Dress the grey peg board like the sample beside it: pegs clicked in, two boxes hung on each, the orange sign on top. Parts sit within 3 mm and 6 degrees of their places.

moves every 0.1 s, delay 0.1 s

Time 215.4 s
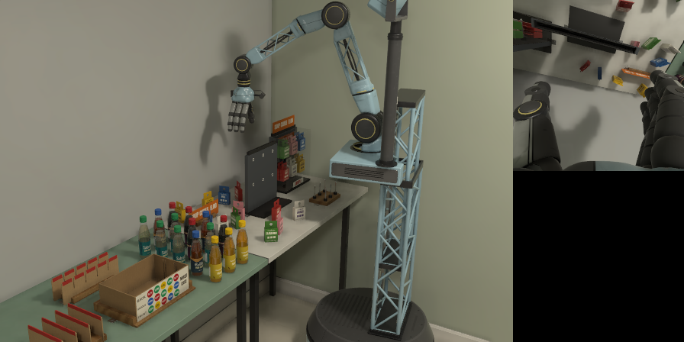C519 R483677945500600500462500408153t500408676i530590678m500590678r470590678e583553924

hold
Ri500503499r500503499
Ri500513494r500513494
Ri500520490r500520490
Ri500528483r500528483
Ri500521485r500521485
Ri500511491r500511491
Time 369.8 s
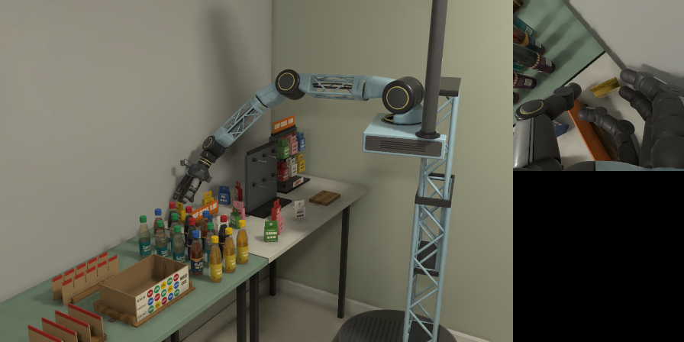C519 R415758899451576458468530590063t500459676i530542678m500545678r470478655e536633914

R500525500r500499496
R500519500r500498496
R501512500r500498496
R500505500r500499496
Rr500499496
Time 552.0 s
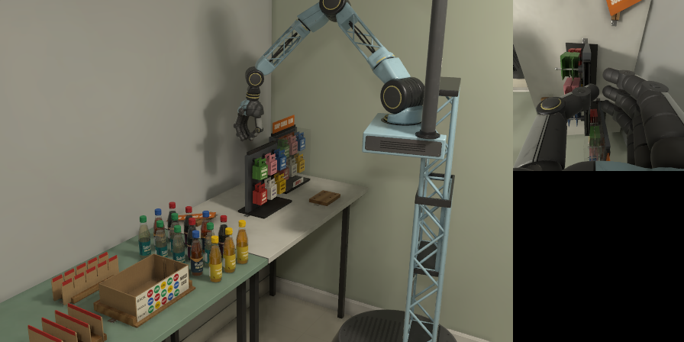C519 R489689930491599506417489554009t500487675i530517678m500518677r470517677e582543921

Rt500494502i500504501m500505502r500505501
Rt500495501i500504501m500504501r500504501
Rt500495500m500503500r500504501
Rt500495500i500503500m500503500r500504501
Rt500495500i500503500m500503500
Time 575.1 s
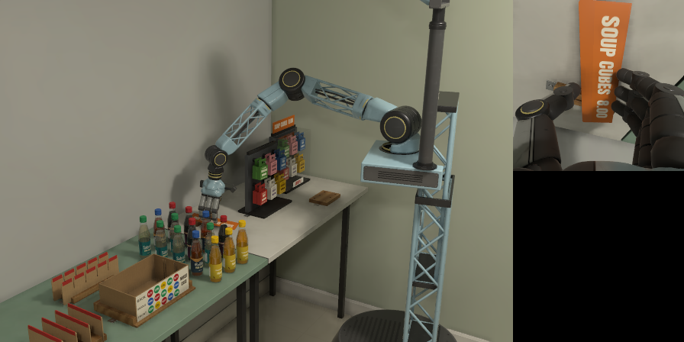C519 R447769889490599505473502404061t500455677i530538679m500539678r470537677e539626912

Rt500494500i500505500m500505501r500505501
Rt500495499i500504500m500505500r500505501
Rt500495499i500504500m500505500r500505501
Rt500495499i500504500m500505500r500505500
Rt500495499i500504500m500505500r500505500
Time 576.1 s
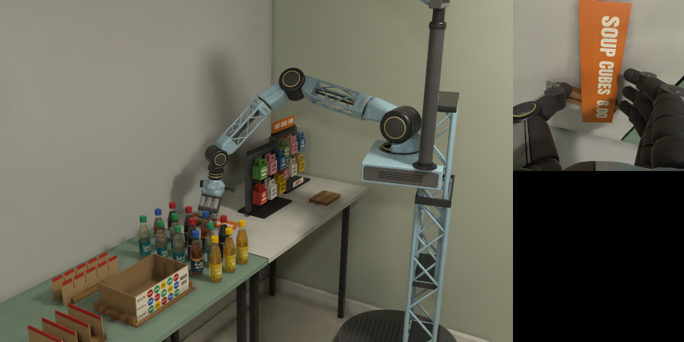C519 R447769889490599505473502404085t500443676i530549679m500552679r470551678e539626912

R500504500i500504500
R499507500i500504500m500501500
R499509500499500501500
R499509500
R500508501
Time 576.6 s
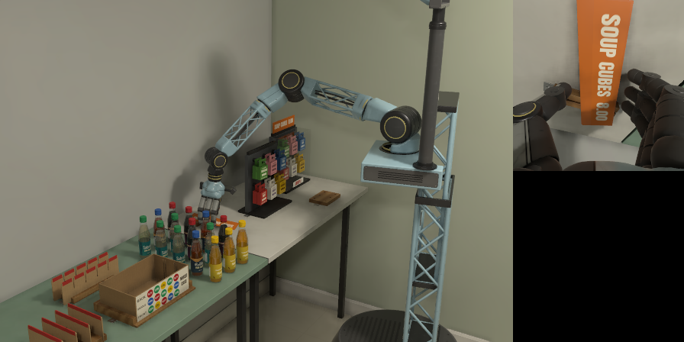C519 R447772889490599504473501404088t500443676i530554678m500554678r470554678e538629912

R499505500
hold
R500500500
hold
hold
hold
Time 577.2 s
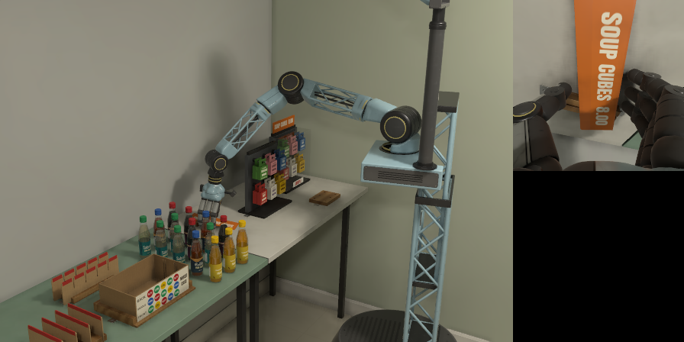C519 R447774889490599504473501404088t500443676i530554678m500554678r470554678e538630912

R500500501t500508500i500495500m500495500r500495500
hold
R500500500t500508500i500495500m500495500r500495500
Rt500507500i500495500m500495500r500495500
Rt500507500i500495500m500495500r500495500
Rt500506500i500495500m500495500r500495500
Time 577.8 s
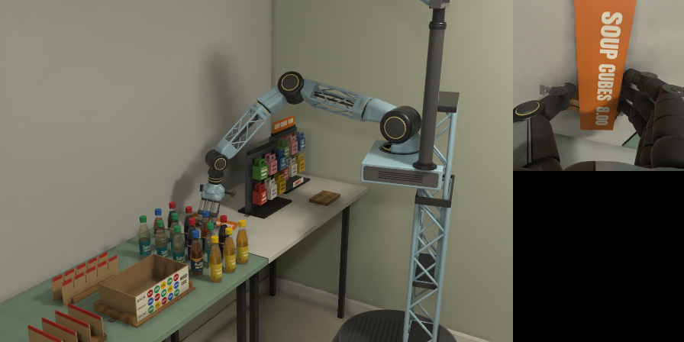C519 R446774889490599504473501404071t500453676i530547678m500547678r470547678e538630912

Rt500506500i500495500m500496500r500495500
Rt500506500i500495499m500496500r500495499
Rt500507500m500495500
Rt500508499
Ri500496500r500496500
hold
Rt500509499
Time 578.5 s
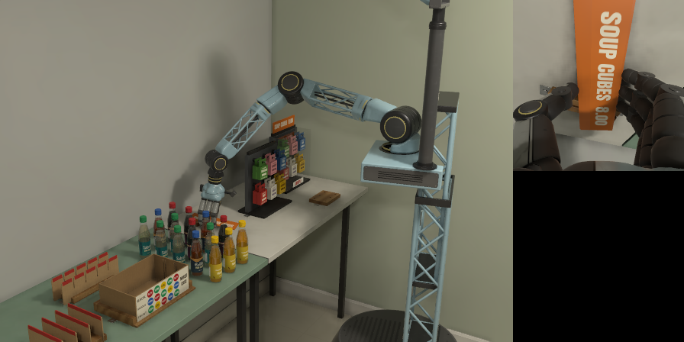C519 R446774889490599504473501404066t500455676i530545678m500545678r470544678e538630912

R500499500
R500498500
R500495500
R500493500
R500491500
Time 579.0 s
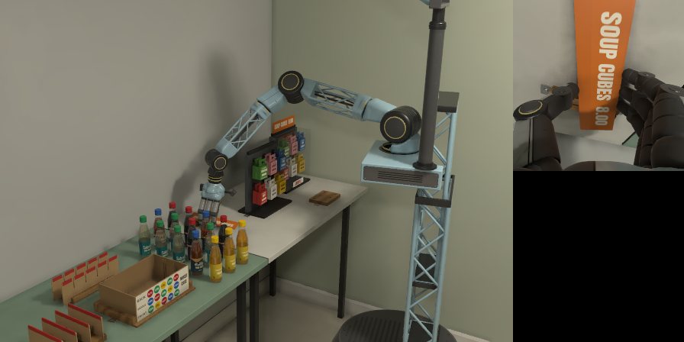C519 R446772889489599504473501404066t500456676i530545678m500545678r470545678e538629912

R500490500
R500491500
R501494500
R501497500
hold
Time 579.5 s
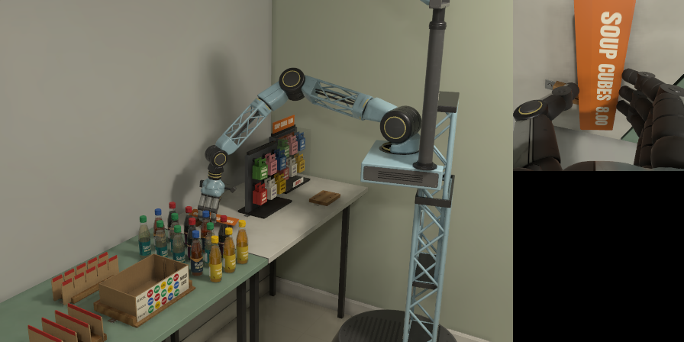C519 R447769889489599504473501404066t500456676i530545678m500545678r470545678e539626912

hold
hold
R506500498500502500500
R513499495499503499500
R524499491499504498500e505489503
R533499488498506498500e507483503
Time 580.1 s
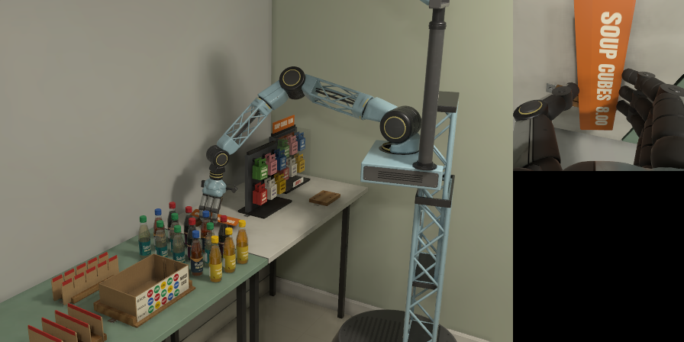C519 R450768888490599504470501405066t500456676i530545678m500545678r470545678e540623912

R539499485498507498500e508479501
R540498484498508497500
R541499484498508497500
R541499484498508497500
R541499484498508497500
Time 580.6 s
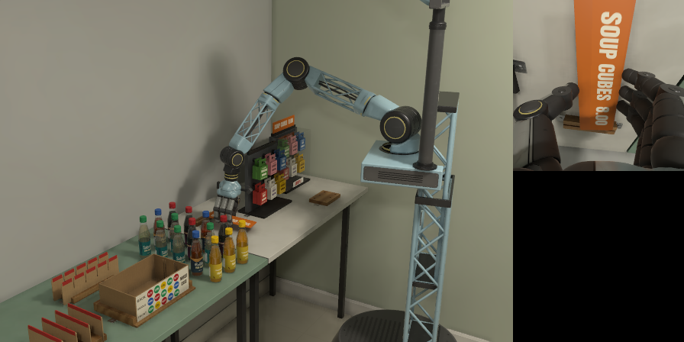C519 R469768880494600502459499409066t500456676i530545678m500545678r470545678e543613911

R541499485498508497500e506484498
R540500488498507497500e507486500
R539499491498506497500
R538500496
R536500501499502498500
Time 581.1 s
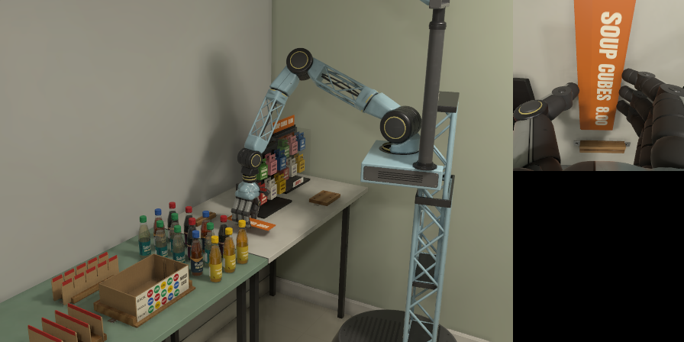C519 R492768873498600499446498416066t500456676i530545678m500545678r470545678e547601908

R535501505499501499500
R535501508
R535501507
R534501507e505488496
R535501508e504489494
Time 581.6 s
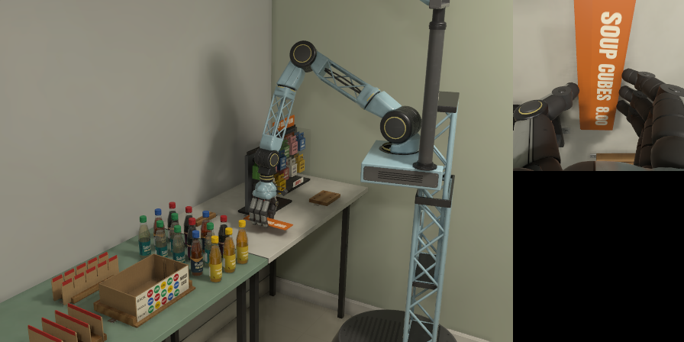C519 R511768875498600498445497416066t500456676i530545678m500545678r470545678e550593905

R535501508e503487490
R535501507e500488485
R533501507e497488479
R529501507e495490476
R525501505e499495489
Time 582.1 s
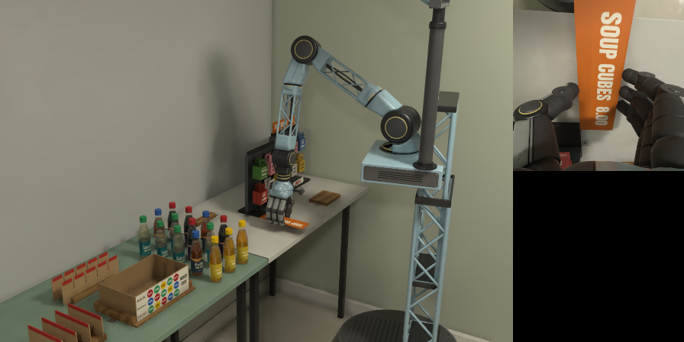C519 R528769879498600498445497416066t500456676i530545678m500545678r470545678e550588898

R524501505e508500516
R528501507e516505538
R533501508
R531502506
R525504505
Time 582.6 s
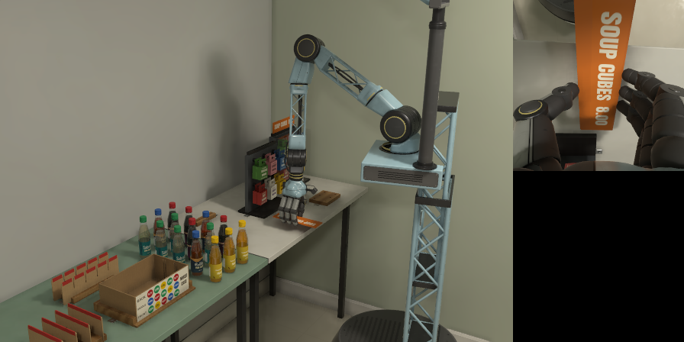C519 R544769883499600498445498417066t500456676i530545678m500545678r470545678e558589913

R516507503
R509508501
R503508501
R501506500
hold
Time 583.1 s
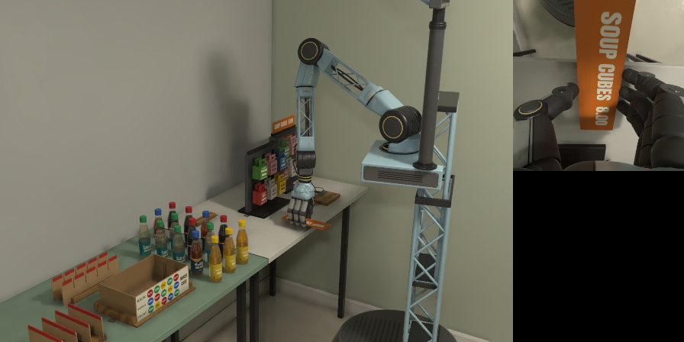C519 R550773884499600498445498416066t500456676i530545678m500545678r470545678e560595921

hold
R500500500
hold
hold
R501501500499500498500
R500502500498500497500
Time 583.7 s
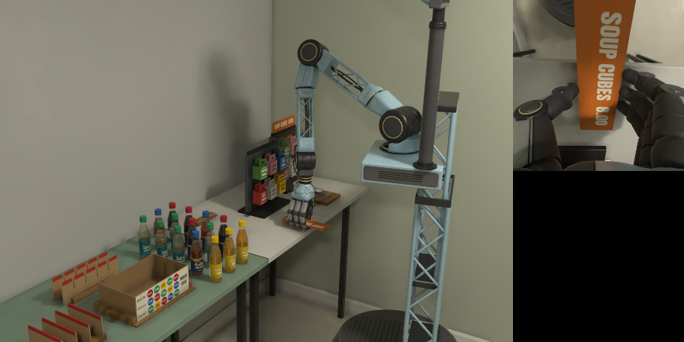C519 R551774884500600497445498416066t500456676i530545678m500545678r470545678e559595920

R498502500498500497500
R499502500
R500503500
R501504501
R500503501
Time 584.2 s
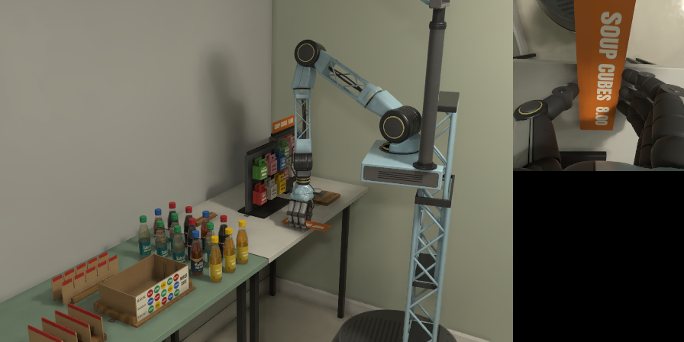C519 R550775884503600495445498417066t500456676i530545678m500545678r470545678e556595916

R500500500
Rt500506500r500497500
hold
Rt500506499
hold
hold
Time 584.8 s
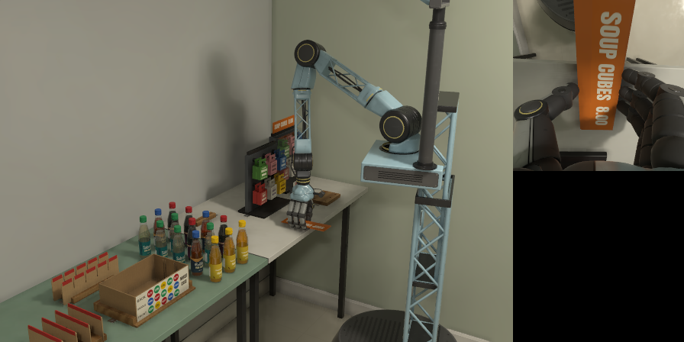C519 R550775884503600496445498416066t500456676i530545678m500545678r470545679e556595916

hold
R500499500
hold
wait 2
Rt500492500i500505500m500505500r500505500
hold
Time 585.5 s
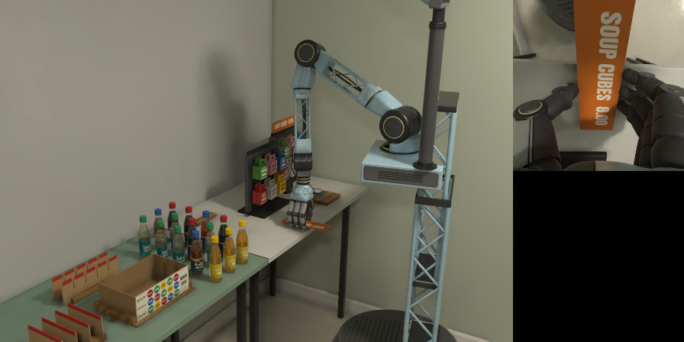C519 R550775884503600495445498416067t500455676i530545678m500545678r470545679e556594916

Rt500492500i500505500m500505500r500505500
Rt500492500i500505500m500505500r500505500
hold
Rt500497500
hold
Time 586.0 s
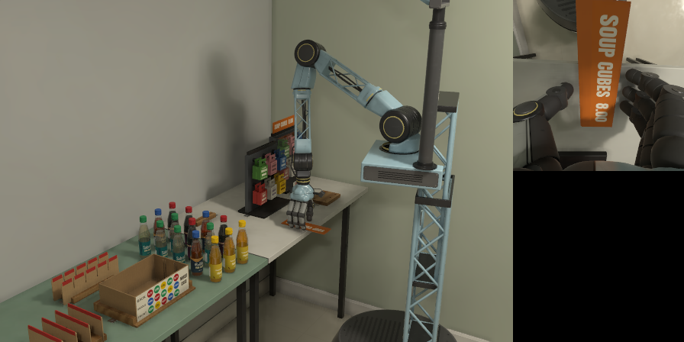C519 R550775884503600495445498416085t500444676i530552678m500552678r470552679e556594916

Rt500501500
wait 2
R500496500
R500492499
R501486498501499500500
R502482496502498499500
R503483490505495496500e487477452
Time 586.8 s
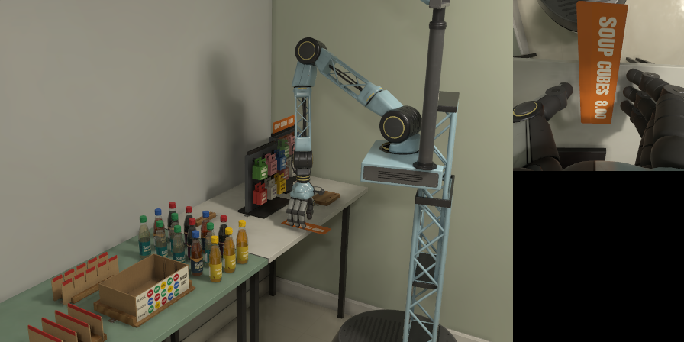C519 R550772884503600496445498416084t500445676i530552678m500552678r470552679e557591913

R504487482508492494500e481484446
R505494478510490492500e478494447
R507498477512490491500
R507500476514490492500
R506500476515490492500
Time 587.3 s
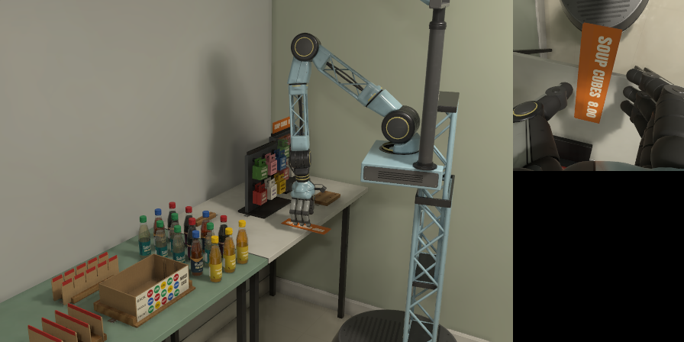C519 R553766874514598514460518410084t500445676i530552678m500552678r470552679e546585883

R506500478515492493500
R506500479516493493500
R506500479517494494500
R506501480517495494500
R505501482517496494500
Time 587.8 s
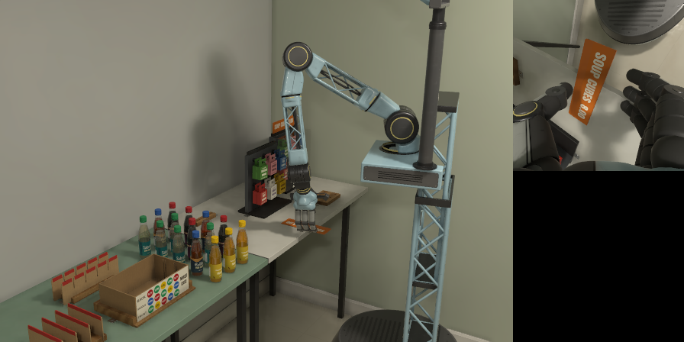C519 R556766863521588543476548415084t500445676i530552678m500552678r470552679e535594857

R505502483518497495500e484530454
R504504484518497495500
R503506486518497495500
R503509489518498496500e491538448
R503512491518499497500e494542448
